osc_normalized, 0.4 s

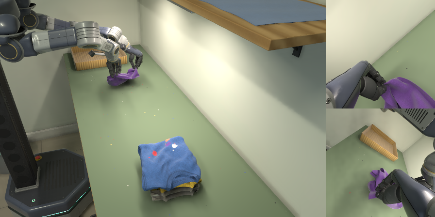R 479 55 880, 0 0 -100, 15 99 0, 0, tips 14 39 125, 21 51 126, 4 50 125, -13 47 122, -28 48 109. L 640 119 881, 1 0 -100, -100 2 -1, 0, tips 15 -32 124, 21 -46 124, 4 -46 125, -13 -47 122, -28 -49 109. Base. Camera 336 -1324 1563, 26 79 -56, 95 -30 1

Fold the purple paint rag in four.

[-0.082, 0.043, 0.152, 0.023, 0.002, 0.028, 1.00, 0.000, 0.000, 0.000, 0.000, 0.000, 0.000, 0.000, 0.000, 0.000, 0.000, 0.000, 0.000, 0.000, 0.000, 0.000, -0.039, -0.008, 0.147, -0.004, -0.017, -0.375, 1.00, 0.000, 0.000, 0.000, 0.000, 0.000, 0.000, 0.000, 0.000, 0.000, 0.000, 0.000, 0.000, 0.000, 0.000, 0.000, 0.000, 0.000, 0.000]
